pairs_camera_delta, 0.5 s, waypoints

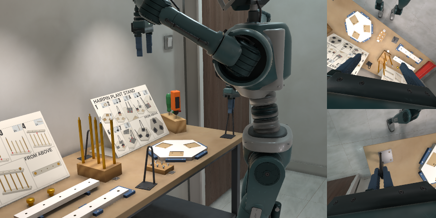R 354 11 2072, -3 99 10, -54 7 -84, 11. L -74 -225 1548, 4 97 24, -27 24 -93, 110. Base. Camera 647, -4 -97 -24

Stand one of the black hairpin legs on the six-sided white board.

R: position x=-2 y=-16 z=-4 rotation rx=+0.0 ry=-0.3 rz=-0.1 grip=-11 | base forward=+0 left=+0 turn_left=+0.0
